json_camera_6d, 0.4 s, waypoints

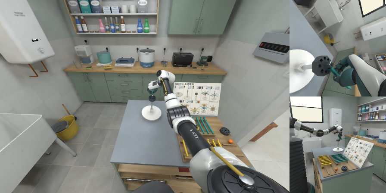R 66 -36 852, 1 46 89, -100 -7 5, 4, tips 15 38 125, 24 56 126, 6 57 126, -10 42 57, -22 41 52. Base. Camera 692, 0 -80 -60
{"arm": {"position": [0.066, -0.036, 0.852], "rotation": [-0.084, 0.885, -0.458, -0.996, -0.069, 0.049], "gripper": 0.004, "thumb": [0.015, 0.038, 0.125], "index": [0.024, 0.056, 0.126], "middle": [0.006, 0.057, 0.126], "ring": [-0.010, 0.042, 0.057], "little": [-0.022, 0.041, 0.052]}, "base": [0.000, 0.000, 0.000]}

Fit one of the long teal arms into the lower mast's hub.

{"arm": {"position": [0.066, -0.033, 0.854], "rotation": [-0.084, 0.885, -0.458, -0.996, -0.069, 0.049], "gripper": 0.000, "thumb": [0.015, 0.039, 0.125], "index": [0.024, 0.055, 0.126], "middle": [0.006, 0.056, 0.126], "ring": [-0.011, 0.042, 0.057], "little": [-0.021, 0.040, 0.052]}, "base": [0.000, 0.000, 0.000]}
